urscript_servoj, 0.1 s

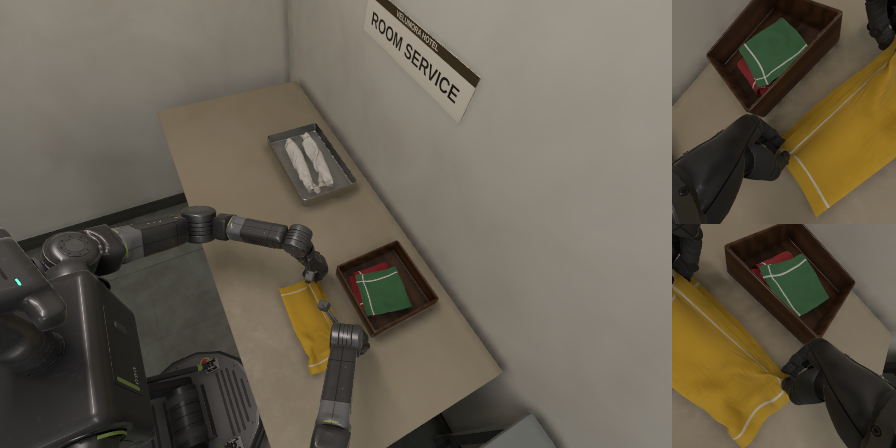R joints 89 29 -106 81 79 -57 48, 532 -118 853, -35 0 -94, 92 17 -34, 0, tips 8 51 119, 18 53 124, 3 56 126, -12 49 122, -27 52 110. L joints 57 23 -55 80 49 -86 34, 527 111 848, -38 0 -92, -91 18 38, 0, tips 15 -51 120, 18 -58 126, 4 -52 124, -13 -50 122, -28 -51 109. Torso joints 309. Base. Camera 325 -314 1875, 31 47 -82, 89 -45 8
servoj([1.5447, 0.5123, -1.8579, 1.4218, 1.3813, -1.0024, 0.8440]) # right
rq_move(255) # right
set_thumb([0.008, 0.051, 0.119]) # right
set_index([0.018, 0.053, 0.124]) # right
set_middle([0.003, 0.056, 0.126]) # right
set_ring([-0.012, 0.049, 0.122]) # right
set_little([-0.027, 0.052, 0.110]) # right
servoj([0.9888, 0.4036, -0.9562, 1.3944, 0.8584, -1.5096, 0.5900]) # left
rq_move(255) # left
set_thumb([0.015, -0.051, 0.120]) # left
set_index([0.018, -0.058, 0.126]) # left
set_middle([0.004, -0.052, 0.124]) # left
set_ring([-0.013, -0.050, 0.122]) # left
set_little([-0.028, -0.051, 0.109]) # left
set_torso([0.309])
set_base([0.000, 0.000, 0.0000])

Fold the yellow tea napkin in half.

servoj([1.5290, 0.4965, -1.8526, 1.3792, 1.3972, -0.9991, 0.8143]) # right
set_thumb([0.019, 0.069, 0.109]) # right
set_index([0.019, 0.038, 0.118]) # right
set_middle([0.005, 0.046, 0.121]) # right
servoj([0.9940, 0.3878, -0.9592, 1.3525, 0.8584, -1.4964, 0.5721]) # left
set_thumb([0.019, -0.069, 0.110]) # left
set_index([0.019, -0.039, 0.117]) # left
set_middle([0.004, -0.047, 0.121]) # left
set_base([0.000, 0.000, -0.0001])
